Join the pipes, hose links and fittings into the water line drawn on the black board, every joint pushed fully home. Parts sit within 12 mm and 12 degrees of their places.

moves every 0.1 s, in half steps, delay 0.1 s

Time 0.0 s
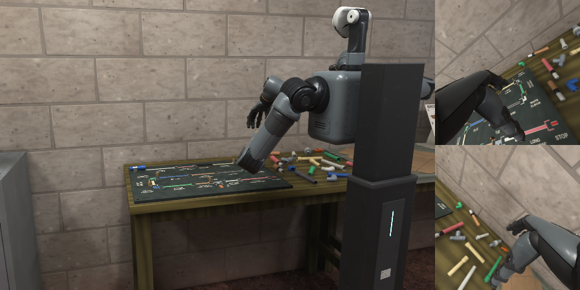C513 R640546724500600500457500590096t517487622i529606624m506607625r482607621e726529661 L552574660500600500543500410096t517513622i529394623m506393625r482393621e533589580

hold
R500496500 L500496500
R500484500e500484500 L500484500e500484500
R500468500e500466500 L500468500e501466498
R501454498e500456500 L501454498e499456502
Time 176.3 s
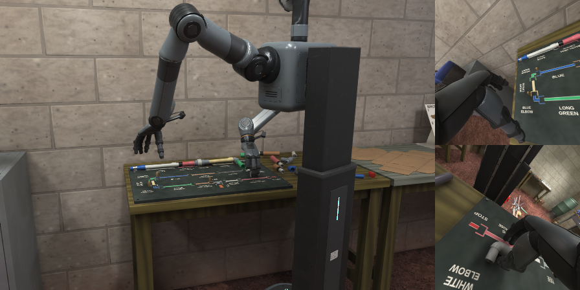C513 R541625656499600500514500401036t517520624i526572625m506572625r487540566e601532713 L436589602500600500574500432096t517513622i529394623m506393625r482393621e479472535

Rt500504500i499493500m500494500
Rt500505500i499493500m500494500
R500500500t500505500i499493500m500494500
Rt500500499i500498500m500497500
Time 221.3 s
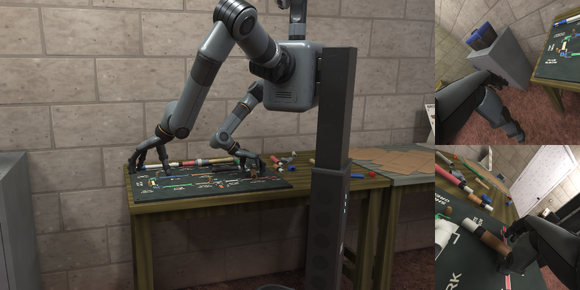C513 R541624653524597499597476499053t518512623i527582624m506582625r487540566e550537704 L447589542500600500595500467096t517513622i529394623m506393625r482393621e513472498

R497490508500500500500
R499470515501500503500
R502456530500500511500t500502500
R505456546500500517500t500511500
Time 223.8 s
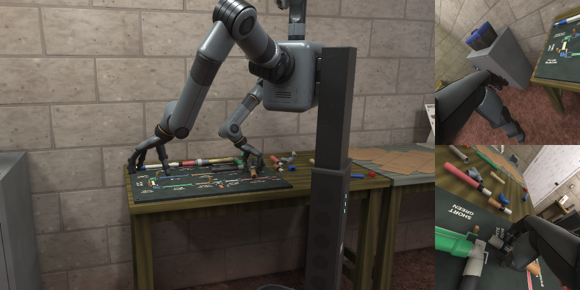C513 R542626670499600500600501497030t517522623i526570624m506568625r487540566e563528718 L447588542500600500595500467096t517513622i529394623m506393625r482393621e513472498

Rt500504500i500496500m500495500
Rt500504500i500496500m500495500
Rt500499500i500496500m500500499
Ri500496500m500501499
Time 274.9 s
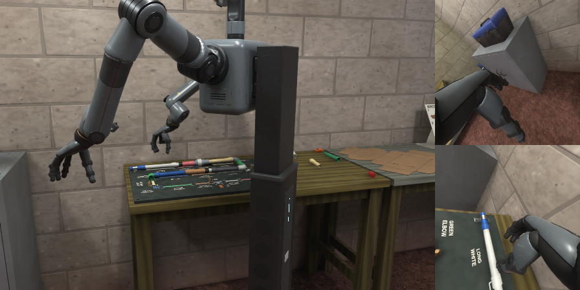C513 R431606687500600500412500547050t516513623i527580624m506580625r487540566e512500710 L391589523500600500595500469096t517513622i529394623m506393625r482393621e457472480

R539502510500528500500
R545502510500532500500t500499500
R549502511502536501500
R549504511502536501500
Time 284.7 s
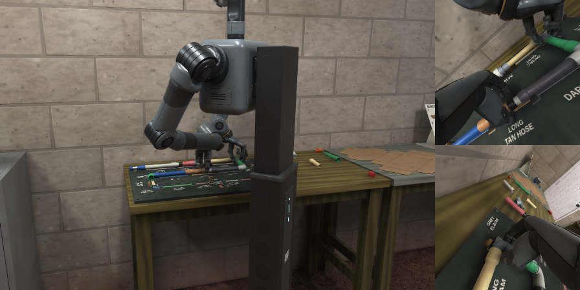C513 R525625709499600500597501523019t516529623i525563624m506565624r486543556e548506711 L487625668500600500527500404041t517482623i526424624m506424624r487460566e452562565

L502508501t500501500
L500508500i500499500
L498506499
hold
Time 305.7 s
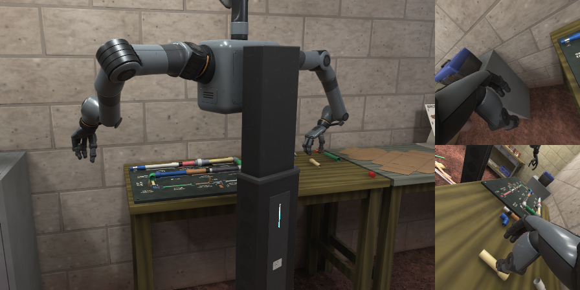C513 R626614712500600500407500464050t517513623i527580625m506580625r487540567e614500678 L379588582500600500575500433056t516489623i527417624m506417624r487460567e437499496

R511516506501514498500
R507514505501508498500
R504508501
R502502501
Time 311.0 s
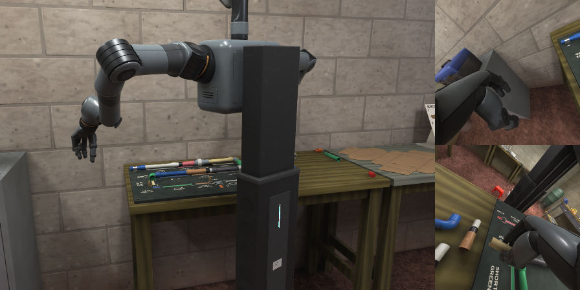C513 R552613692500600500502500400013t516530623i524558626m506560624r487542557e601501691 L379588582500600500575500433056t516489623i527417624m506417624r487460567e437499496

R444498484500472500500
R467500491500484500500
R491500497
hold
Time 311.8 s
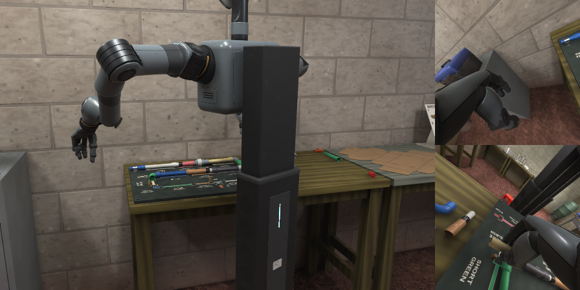C513 R542613690500600500519500402013t516530623i524558626m506560624r487542557e593506696 L379588582500600500575500434056t516489623i527417624m506417624r487460567e437500496

L501500498 B500500535
R498498499 L499500496 B500500548
R496498499 B500500557
B500500564
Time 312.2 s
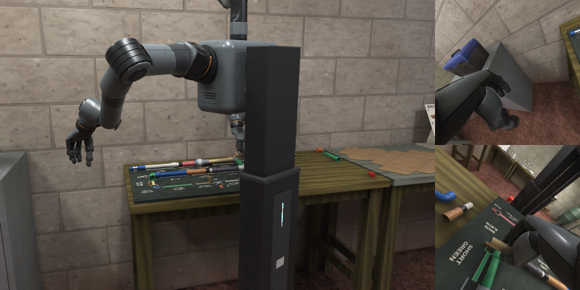C513 R530613691500600500530500405013t516530623i524558626m506560624r487542557e583506701 L380588565500600499582500442056t516489623i527417624m506417624r487460567e446499488

Rt507532487i498479491r500501499 L501500498 B500500569
R500500500500498500500 B500500573
B500500574
B500500572
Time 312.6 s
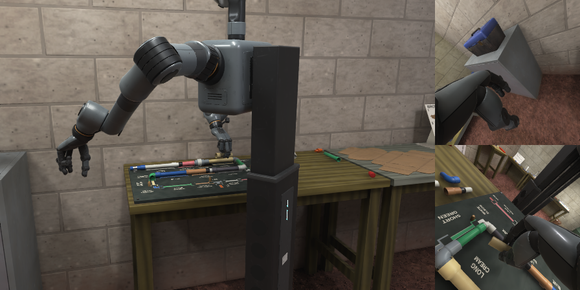C513 R506613688500600500550500413013t518530624i524558626m506559623r486543556e556507710 L387588534500600500592500461056t516489623i527417624m506417624r487460567e467499473

Rt504532486m500490495 B500500568
B499500560
B499500551
B500500540
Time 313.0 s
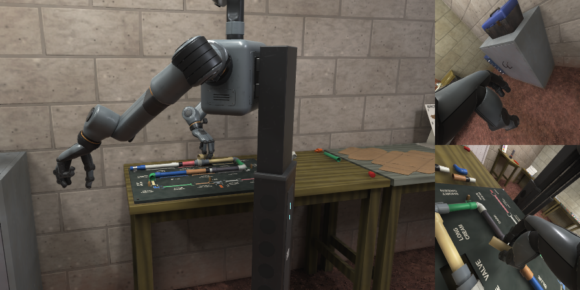C513 R485613682500600500566500425012t518530623i524558626m506559623r486543556e529507713 L399588507500600500598500480056t516489623i527417624m506417624r487460567e491499462

R502500501 L499500502 B500500527
R501500503 B500500513
R503500503500502500500 L497500503
Rt503531487i498478490m500489495 L499498504
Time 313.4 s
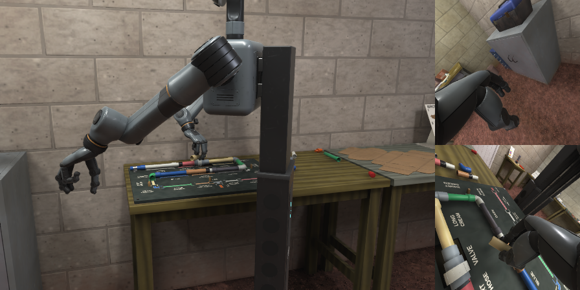C513 R478612678500600500571500430012t518530623i524558626m506560623r486543556e517507712 L405588498500600500599500487056t516489623i527417624m506417624r487460567e502500459

hold
hold
hold
R497500497500498500500
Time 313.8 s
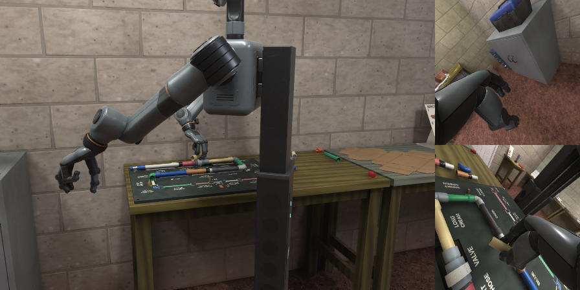C513 R479612679500600500571500429012t517530623i524558626m506560624r486543556e518506713 L404588499500600500599500487056t516489623i527417624m506417624r487460567e501500459

R483500481500488500500
R468500463500476500500
R458500451500468500500
R452500445500466500500
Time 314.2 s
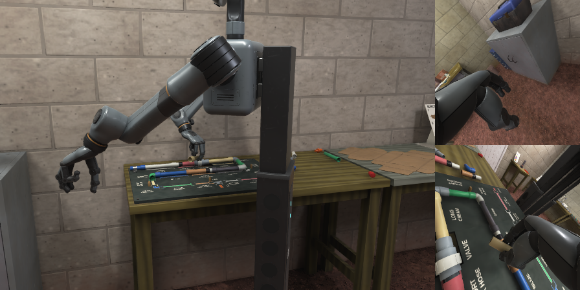C513 R474613673500600500579500439012t517530623i524558626m506560624r486543556e514509712 L405588499500600500599500487056t516489623i527417624m506417624r487460567e501500459

R452500443500466500500
R452500443500464500500
R452500445500464500500
R452500445500466500500
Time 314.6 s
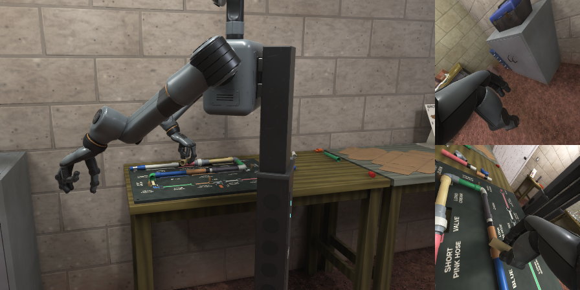C513 R464613660500600500593500462012t517530623i524558626m506560624r486543556e499516707 L404588498500600500599500487056t516489623i527417624m506417624r487460567e501500459

R452498443500466500500
R452498443499464502500
R452500445499464502500
R454500445500464500500
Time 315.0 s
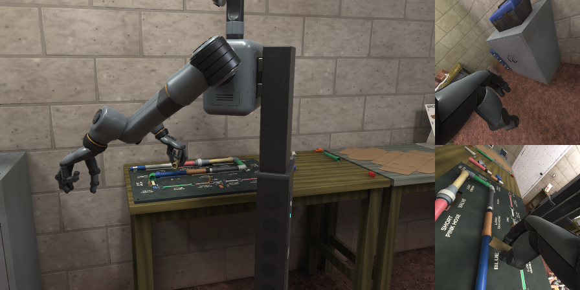C513 R453613648500600500599500489012t517530623i524558626m506560624r486543556e483521698 L404588498500600500599500487056t516489623i527417624m506417624r487460567e501500459

R454500445502466501500
R452502443500466500500
R455508446500466500500
R460514452499468502500
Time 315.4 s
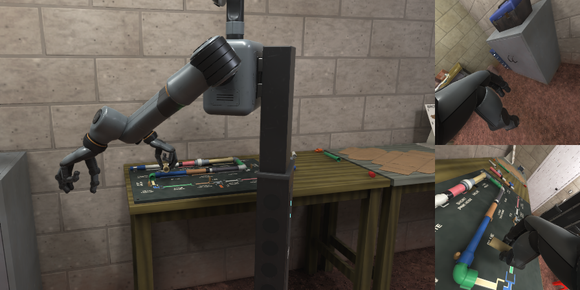C513 R443613636501600500599499515012t517530623i524558626m506560624r486543556e470524684 L404588498500600500599500487056t516489623i527417624m506417624r487460567e501500459

R472524467499478502500
R487530483500490500500
R494522492499496502500
R497512497499498502500
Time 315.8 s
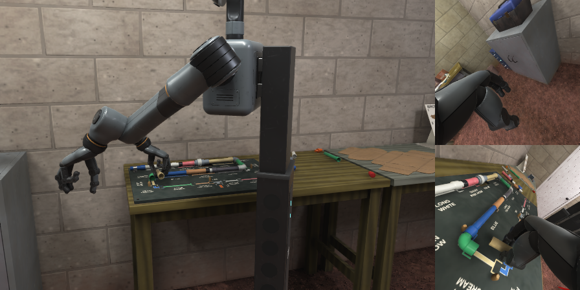C513 R437618629501600500596499529012t517530623i524558626m506560624r486543556e464527673 L404588498500600500599500487056t516489623i527417624m506417624r487460567e501500459

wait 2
R500500500
hold
R500500500500498500500
hold
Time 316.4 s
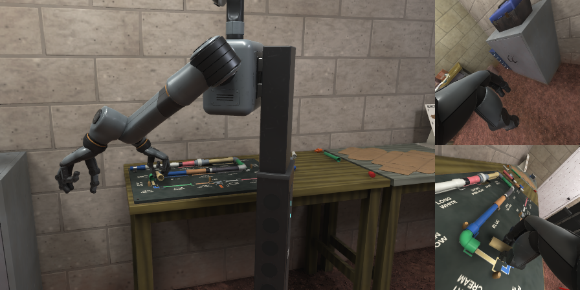C513 R437619629500600500595500530012t517530623i524558626m506560624r486543556e463528672 L404588498500600500599500487056t516489623i527417624m506417624r487460567e501500459

R498502499502502501500
R480516502508506503500
R466528501513510505500
R472528501509508503500
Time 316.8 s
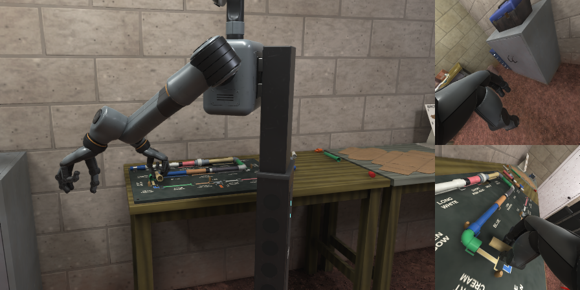C513 R435621629499600503596500528012t517530623i524558626m506560624r486543556e463529670 L404588499500600500599500487056t516489623i527417624m506417624r487460567e501500459

R487522502
R495516502501500503500
R499508502
R500504500
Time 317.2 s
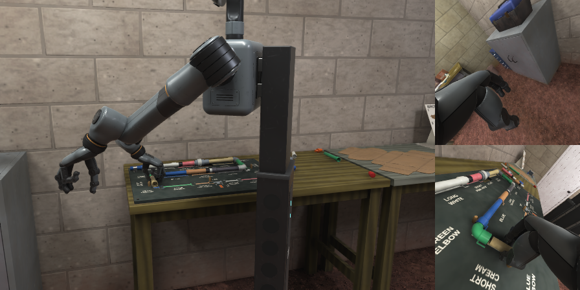C513 R431626629498600507597500525012t517530623i524558626m506560624r486543556e461532664 L404588498500600500599500487056t516489623i527417624m506417624r487460567e501500459

hold
hold
R501502503498502499500
R501500504496504501500
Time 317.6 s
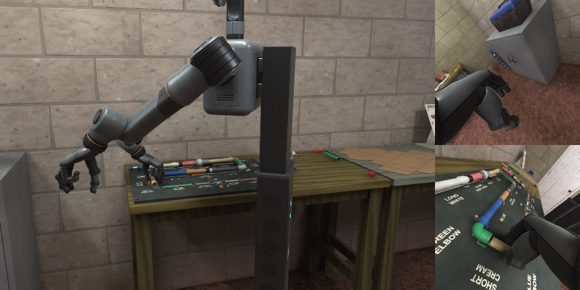C513 R431626629497600507597501525012t517530623i524558625m506560624r486543556e461532664 L404588498500600500599500487056t516489623i527417624m506417624r487460567e501500459

R499500508
R498500512
R497500516498500499500
R497500516
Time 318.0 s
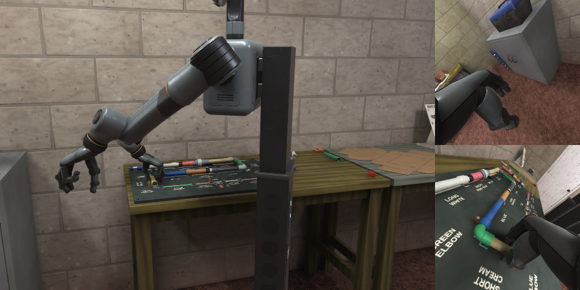C513 R431626631497600505597501523012t517530623i524558625m506560624r486543556e462532665 L404588498500600500599500487056t516489623i527417624m506417624r487460567e501500459

R497500509
R499500504
hold
hold
R497500509
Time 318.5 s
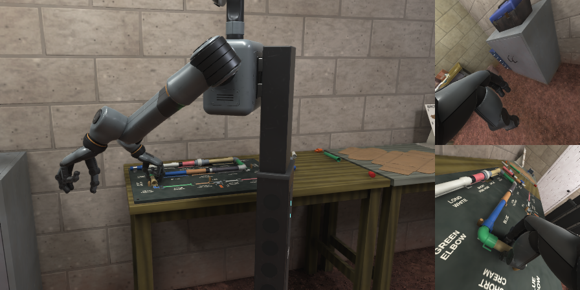C513 R430626633498600505597501523012t517530623i524558625m506560624r486543556e462532666 L404588498500600500599500487056t516489623i527417624m506417624r487460567e501500459

R495500520
R491500525500506500500
R491500525500512500500
R489500530502512501500
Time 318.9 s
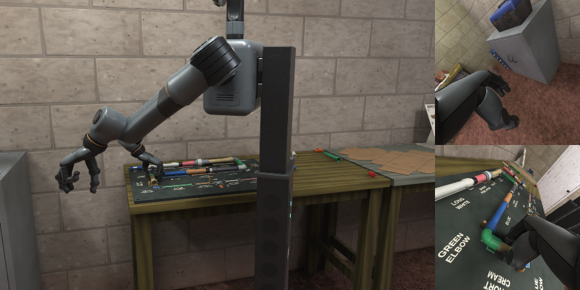C513 R429626635498600504598501522012t516530623i524558625m506560624r486543556e463531667 L404588498500600500599500487056t516489623i527417624m506417624r487460567e501500459

R486500533502510501500
R489500532t506532487i498481492m500486493
R489500530 L497498508
R490500528504502501500
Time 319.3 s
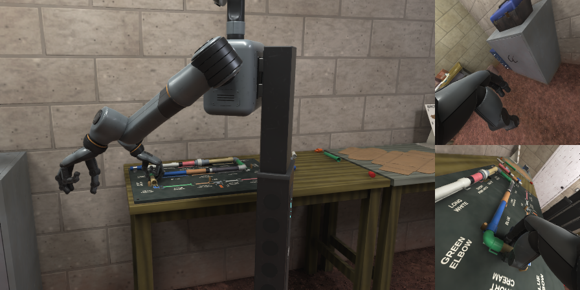C513 R429626637499600503599501515012t511531623i524558625m506561624r486543556e463532668 L405588497500600500599500487056t516489623i527417624m506417624r487460567e501500459

L497500508
hold
L498498506
R493500521504498501500
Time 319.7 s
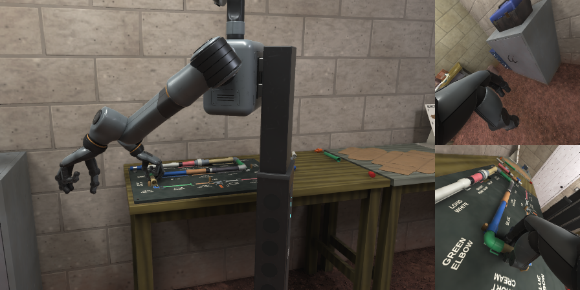C513 R429626637499600504599501515012t509531622i524558626m506561624r486543556e463532668 L405588498500600500599500487056t516489623i527417624m506417624r487460567e501500459

R499500502504490501500
R509500482502484501500
R507500479500488500500 L501500503
R505500487500494500500
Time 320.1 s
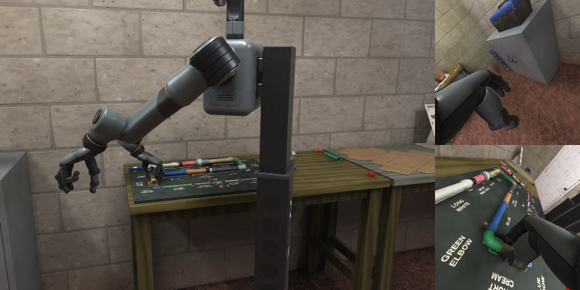C513 R429626636498600505598501521012t512531623i524558626m506560624r486543556e463531667 L404588499500600500599500487056t516489623i527417624m506417624r487460567e500500459

R503500491 L502500494
hold
R500500494t506531487m500487494 L501500498
hold
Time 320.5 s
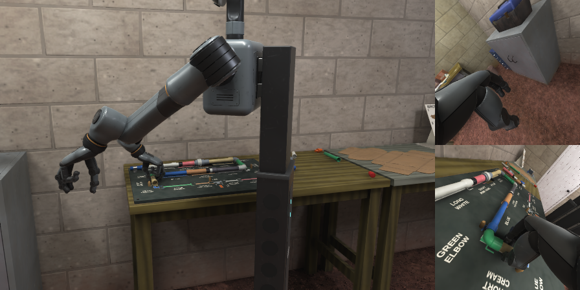C513 R430626635498600506597501523012t513531623i524558626m506560624r486543556e463531667 L404588498500600500599500487056t516489623i527417624m506417624r487460567e501500459

R499500497t504524492i499485494m500490496
R498500506t501508498i500495498m500497498 L500500500
R495500513t500499500i500501500m500500499
R496500511t500499500i500501500m500501500 L499500502
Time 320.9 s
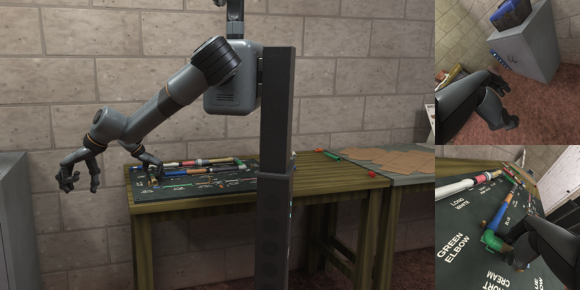C513 R430626635498600505597501523013t512530623i525559626m506561624r486543556e462531667 L405588498500600500599500487056t516489623i527417624m506417624r487460567e501500459

Rt501499500i500501500m500502500
Rt501499500i500502500m500502500
R502496501t501496500i501506500m500505500r500499502
R502472501500506500500t503490500i501515499m500511500r500499505
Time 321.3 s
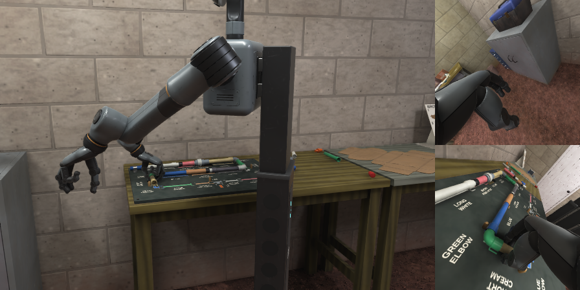C513 R429626636498600505597501523018t512528623i525561626m506563624r486543556e463531667 L405588498500600500599500487056t516489623i527417624m506417624r487460567e501500459

R500450500500512500500t504485500i502516499m500515500r500499505
R501448498498522499500t503485500i502517499m500516500r500499505
R503460497498532499500t501492500i501510499m500510500r500499505
R503476497500538500500i500505500m500504500r500499504
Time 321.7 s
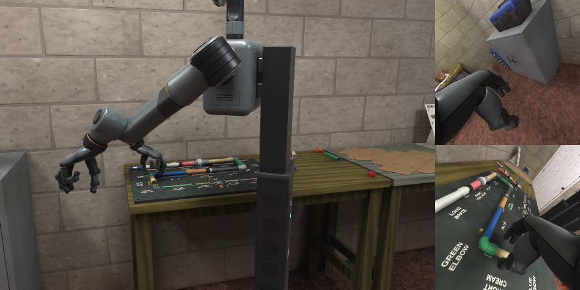C513 R429618636498600505599501514049t516513623i526578625m506579624r487542562e463527672 L405588498500600500599500487056t516489623i527417624m506417624r487460567e501500459

R503488497498538499500i500501500r500499503
R503496497498538499500t501500500
R503498497500538500500
R503500497500538500500
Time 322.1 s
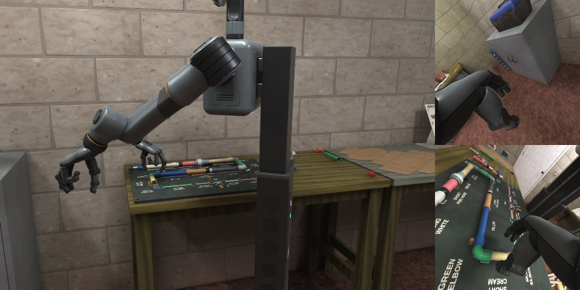C513 R430614636500600504599501485056t516510623i527583625m506583624r487540566e466527677 L404588499500600500599500487056t516489623i527417624m506417624r487460567e501500459

R504500495497538501500
R503500497497538501500
R503500497498538499500
R503500497498538499500
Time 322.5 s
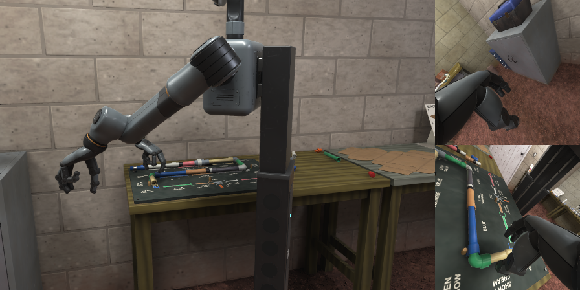C513 R431614635501600503590501457056t517510623i527583625m506583624r487540566e471529682 L405588499500600500599500487056t516489623i527417624m506417624r487460567e501500459

R503500497499536502500
R503500497499536502500
R503500497499538502500
R505502498497538501500
